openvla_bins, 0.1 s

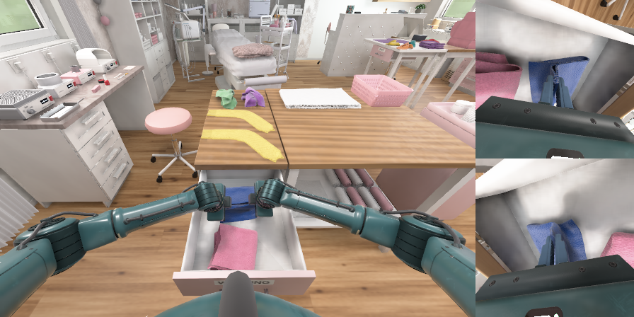R 71 163 699, -11 34 94, 1 94 -34, 5. L -53 171 686, 14 34 93, -1 -94 35, 8. Base. Head 0 40. Camera 1281, 0 -77 -64

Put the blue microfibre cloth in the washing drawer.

128 128 128 127 128 128 0 128 128 128 128 128 128 18 128 128 128 128 128
